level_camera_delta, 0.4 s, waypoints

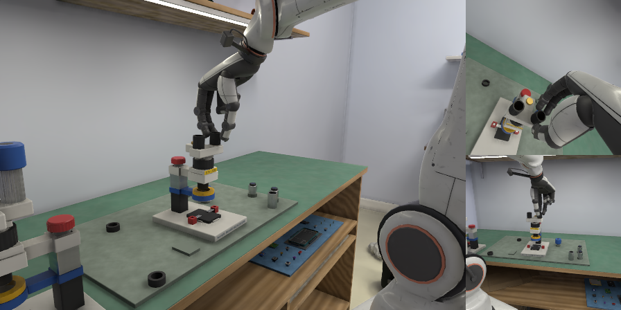R -38 111 800, -4 100 4, -70 -6 72, 31, tips 21 41 176, 34 92 178, 9 93 178, -14 56 93, -31 56 84. Base. Camera 359, 0 21 98, 100 -1 0

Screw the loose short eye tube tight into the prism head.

R500499503503452499499t500501501i500500500m500500500r500501501l500500500 B500500500
